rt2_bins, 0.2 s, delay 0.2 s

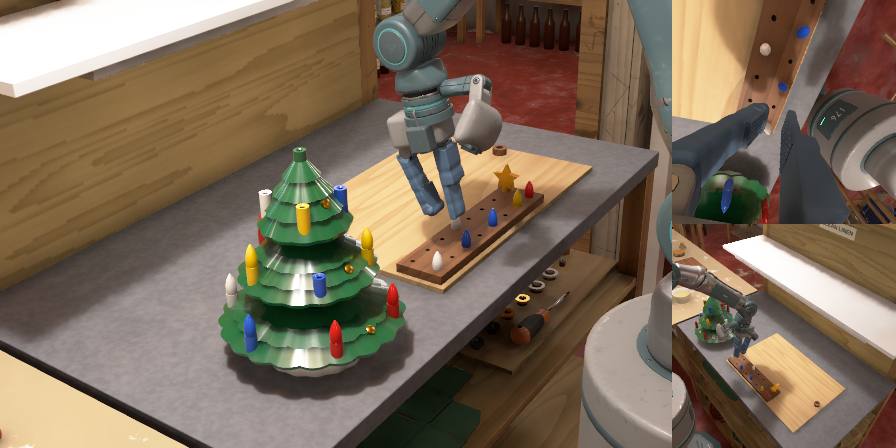R 429 37 98, -24 -8 -97, -91 -31 26, 20. Camera -447 891 690, 72 -53 -45, -61 -79 -6

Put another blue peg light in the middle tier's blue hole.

0 127 124 124 128 128 128 197
